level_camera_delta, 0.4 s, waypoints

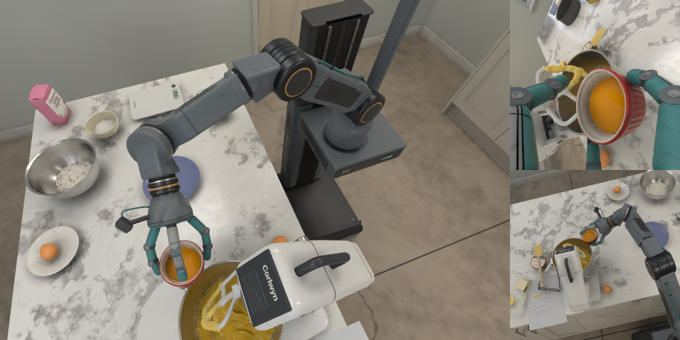R -164 556 118, 19 56 -80, -28 82 50, 87, tips 0 -46 147, 48 24 147, -49 24 147. Camera 813, -2 85 52, 100 3 0

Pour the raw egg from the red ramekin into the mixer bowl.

R509495468499464544485t500500500i486496499m514496499
